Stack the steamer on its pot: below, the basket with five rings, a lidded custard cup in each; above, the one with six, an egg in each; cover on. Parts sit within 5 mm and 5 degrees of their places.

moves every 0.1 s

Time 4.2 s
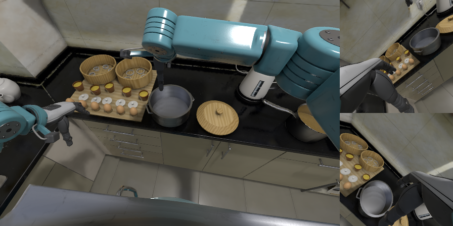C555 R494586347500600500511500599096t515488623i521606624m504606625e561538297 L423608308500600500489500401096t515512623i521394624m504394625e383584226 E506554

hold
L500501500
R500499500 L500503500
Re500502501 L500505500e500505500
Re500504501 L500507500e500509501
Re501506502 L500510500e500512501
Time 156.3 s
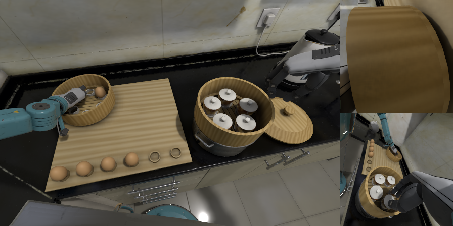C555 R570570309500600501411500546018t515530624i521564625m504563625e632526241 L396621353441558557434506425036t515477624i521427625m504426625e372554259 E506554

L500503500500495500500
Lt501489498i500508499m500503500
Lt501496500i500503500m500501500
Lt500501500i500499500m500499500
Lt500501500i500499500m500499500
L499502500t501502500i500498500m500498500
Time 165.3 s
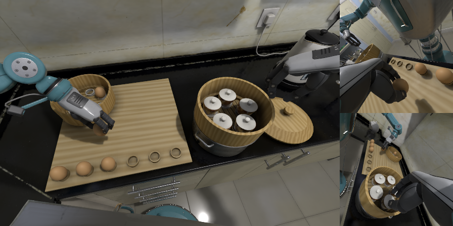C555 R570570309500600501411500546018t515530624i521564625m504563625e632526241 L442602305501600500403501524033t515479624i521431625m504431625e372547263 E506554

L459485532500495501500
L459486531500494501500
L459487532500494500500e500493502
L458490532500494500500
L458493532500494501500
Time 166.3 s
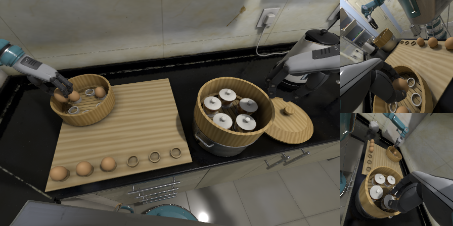C555 R570570309500600501411500546018t515530624i521564625m504563625e632526241 L401598336501600500400501504033t515479624i521431625m504431625e376546270 E506554

L487526510
L494529505
L498529502
L500524501
L500516500
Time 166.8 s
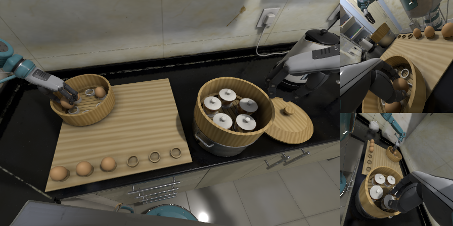C555 R570570309500600501411500546018t515530624i521564625m504563625e632526241 L399612338500600500400500504033t515479624i521431625m504431625e380552274 E506554

L500509500
hold
hold
hold
L500502499500502500500
L501504499500505501500
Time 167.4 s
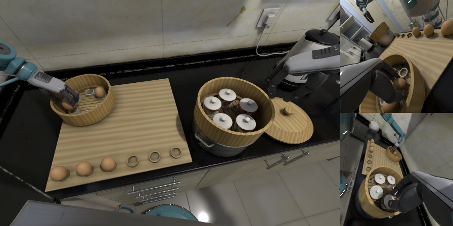C555 R570570309500600501411500546018t515530624i521564625m504563625e632526241 L399613338500600500400500505033t515479624i521431625m504431625e381553275 E506554

L501507499500508501500
L500508500500511500500
L499508500500513500500i500510498m500504499e512501514
L500507500500515500500
L500505500500516500500
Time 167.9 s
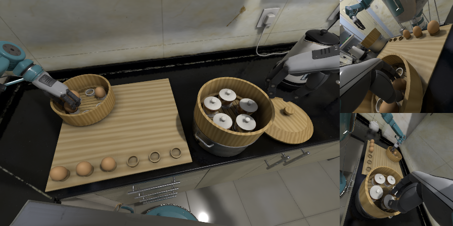C555 R570570310500600501411500546018t515530624i521564625m504563625e632526241 L399617338499600500403499525033t515479624i521431625m504431625e386554280 E506554

L500504500500516500500t501489498i500508498m500503499
L500503501500510500500t500496500i500503500m500501500
L500503501500504501500t500501500i500499500m500499500
Lt499501500
Lt499502500i499498500m500498500
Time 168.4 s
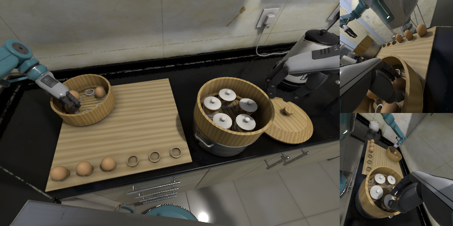C555 R570570310500600501411500546018t515530624i521564625m504563625e632526241 L398618338499600500408499539036t516481624i522430626m504430625e390554285 E506554

Lt499502500i500498500m500497500
Lt499505500i500494500m500493500
Li500493499
Lt499502500i500495500
Lt500499500i500499500m500499500
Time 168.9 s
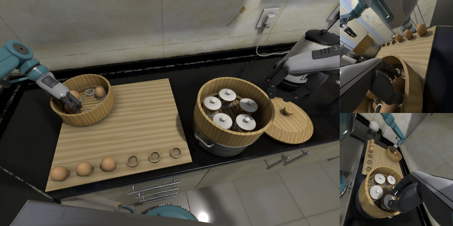C555 R570570310500600501411500546018t515530624i521564625m504563625e632526241 L399619338499600500408499539048t515486624i521422625m504423625e390555285 E506554

hold
hold
L500495500
L500488499
L500477499
L502469497t500501500i500499500m500499500
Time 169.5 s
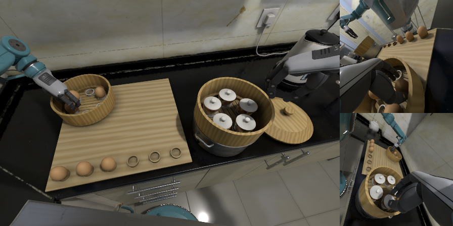C555 R570570310500600501411500546018t515530624i521564625m504563625e632526241 L399614338499600500408499539047t515484624i521423626m504423625e388553283 E506554

L508468491500501500500
L515473483500503499500
L524483473500505499500m500499500
L531492465500506499500e479493475
L535498461499506500500e482493476
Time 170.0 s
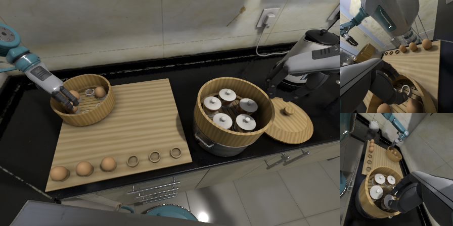C555 R570570310500600500411500546018t515530624i521564625m504563625e632526241 L408602327499600501411499545049t515485624i521422626m504421625e378548273 E506554

L537501459499506499500
L537502459499507499500
L536502459499507499500
L536502460499507499500
L537502460500506499500
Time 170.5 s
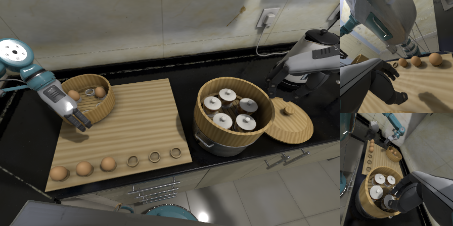C555 R570570309500600500411500546018t515530624i521564625m504563625e632526241 L427603306499600500416499555049t515485624i521422626m504421625e373546264 E506554

L537502460500506499500
L536502460499507499500
L534503462499507499500
L532505465499506499500
L524512474500504500500
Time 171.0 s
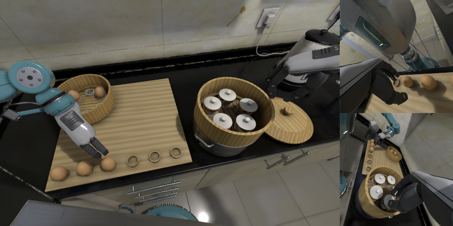C555 R570570309500600500411500546018t515530624i521564625m504563625e632526241 L445604286500600500423500564049t515485624i521422626m504421625e373548263 E506554

L516519483500503500500e504507506
L508519492
L503514497
L500508500
hold
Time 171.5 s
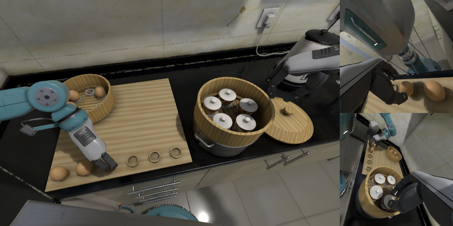C555 R570570309500600501411500546018t515530624i521564625m504563625e632526241 L449612282500600500425500566049t515485624i521422626m504421625e374551265 E506554

hold
hold
L500504500
L499509499
L499514499
L499516500t500497500i500502500m500503500
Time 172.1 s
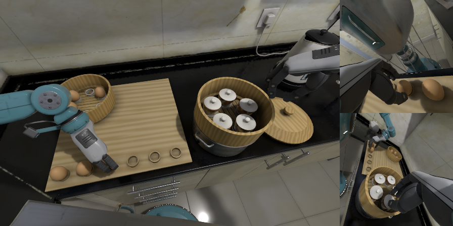C555 R570570309500600501411500546018t515530624i521564625m504563625e632526241 L449615282500600500425500566049t515485624i521422626m504421625e375552265 E506554

L500515500m500501500
L500512500t500491499i500506499m500502499
Lt500498500i500502500m500501500
L500502500t500501500i500499500
hold
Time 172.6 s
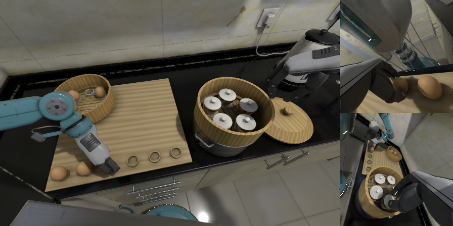C555 R570570309500600501411500546018t515530624i521564625m504563625e632526241 L449620282500600500425500566041t515480624i521425625m504424625e375554265 E506554

Lt500497500i500505500m500505500
Li500505500
Li500505500m500505500
Lt500500501i500499500m500500501
Lt500496499i499504499m500501499
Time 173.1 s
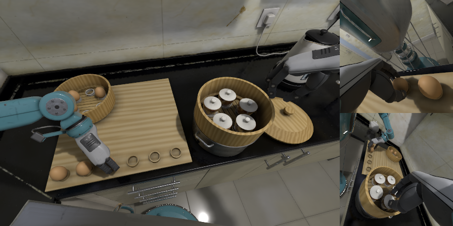C555 R570570309500600501411500546018t515530624i521564625m504563625e632526241 L449620282500600500425500566037t515479624i521427626m504428626e375554265 E506554

Lt501489498i499508499m500503499
hold
Lt500490498i500508498m500504499
Lt500490498i500509498m500505499
hold
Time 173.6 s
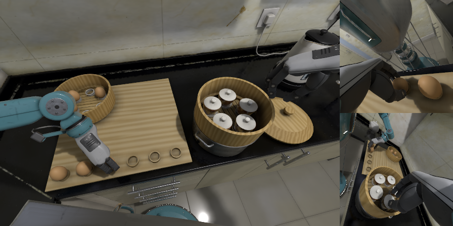C555 R570570309500600501411500546018t515530624i521564625m504563625e632526241 L449620282500600500425500566034t515477624i521429625m504428625e375554265 E506554

Lt501489498
hold
Lt501488498i499509498
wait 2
L500496500t500487497i500510498
L500491500m501505499
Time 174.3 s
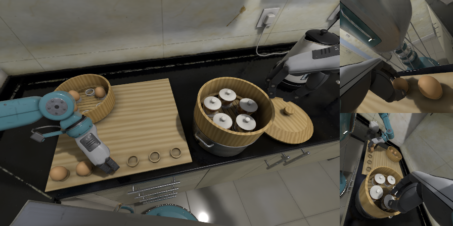C555 R570570309500600501411500546018t515530624i521564625m504563625e632526241 L449619282500600500425500566034t515477624i521429625m504429625e375554265 E506554

L499484501
L498479503
L494479509500497500500t501485497i499510498
L488482518500493500500m500505498
L481484527499490500500
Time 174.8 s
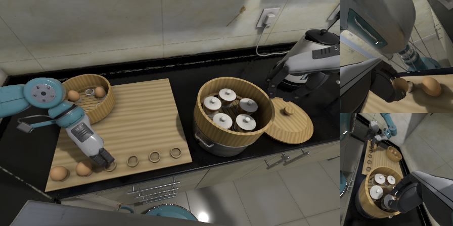C555 R570570309500600501411500546018t515530624i521564625m504563625e632526241 L446610286500600500422500563034t515477624i521429625m504429625e373550264 E506554

L477483534500488499500
L474482539500486500500
L471481542500485500500
L471481543500485500500
L471481542500486500500
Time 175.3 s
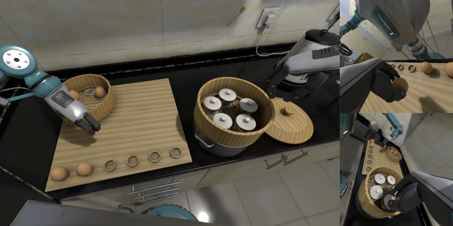C555 R570570309500600501411500546018t515530624i521564625m504563625e632526241 L433601305500600500409501541033t515477624i521429625m504429625e372546262 E506554

L471482542500486501500
L471484543501485501500e504496509
L472490541501485500500e505496511
L474497538500486500500
L479507530500489501500
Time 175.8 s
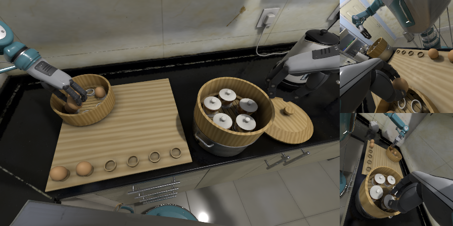C555 R570570310500600501411500546018t515530624i521564625m504563625e632526241 L419594325501600500402501519033t515477624i521429625m504429625e375545268 E506554

L486516522501492501500
L492525512
L497530505
L500531501t502485497
L500528500
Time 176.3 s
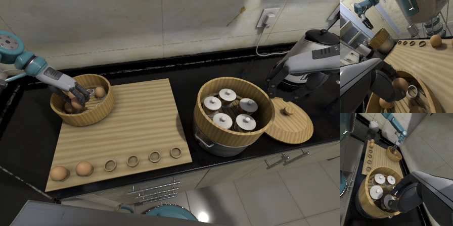C555 R570570309500600501411500546018t515530624i521564625m504563625e632526241 L414607333500600500400500510033t515477624i521429625m504429625e377549271 E506554

L500521500
L500513500
L500506500
hold
hold
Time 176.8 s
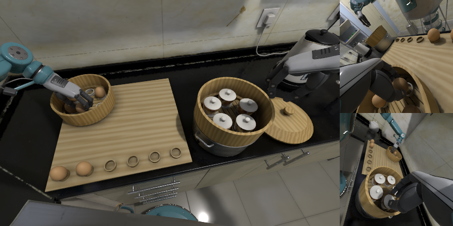C555 R570570309500600501411500546018t515530624i521564625m504563625e632526241 L414613333500600500400500510033t515477624i521429625m504429625e378552271 E506554

hold
L499502500
L499506500
L499508500
L499508500500499500500
L500507500500493500500
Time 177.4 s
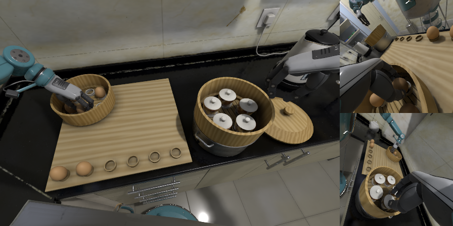C555 R570570309500600501411500546018t515530624i521564625m504563625e632526241 L413616333500600500400500509033t515477624i521429625m504429625e378553271 E506554

L501507499500486500500
L500505499500483500500
L500504500500484500500t501488497i500508498m500504499
L500503501500490500500t500496500i500503500m500501500
L500503500500496500500t500501500i500499500m500499500
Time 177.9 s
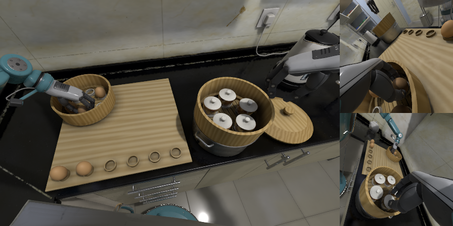C555 R570570310500600501411500546018t515530624i521564625m504563625e632526241 L414618333500600500401500486034t515478624i522429625m504429625e375552266 E506554

Lt500501500i499498500m500498500
Lt500501500i499498500m500498500
Lt500502500i500498500m500497500
Lt500506500i500495500m500494500
Li500495500m500495500
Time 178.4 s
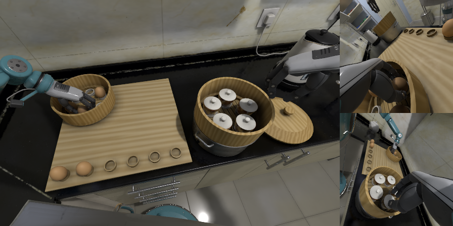C555 R570570309500600500411500546018t515530624i521564625m504563625e632526241 L413619333500600500401500485042t515481625i521425626m504425625e375552266 E506554

Lt500503500i500497500m500498500
hold
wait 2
L500494501
L500487500
L500475499
